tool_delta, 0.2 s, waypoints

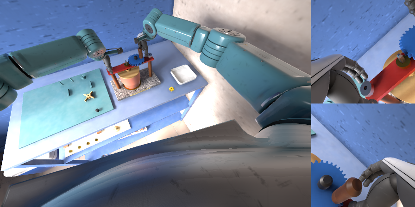R -69 420 579, 0 100 1, -45 -1 89, 45, tips 17 18 124, 24 78 125, 7 78 125. L -250 420 447, 0 100 -1, 46 -1 -89, 47, tips 15 -15 124, 24 -78 125, 7 -78 125. Base. Camera 625, 0 88 47, 100 0 0

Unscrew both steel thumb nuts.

R487477502500500500494t499503500i500496500m500496500 L501500500500500500493t500495500i500504500m500504500 B500500500
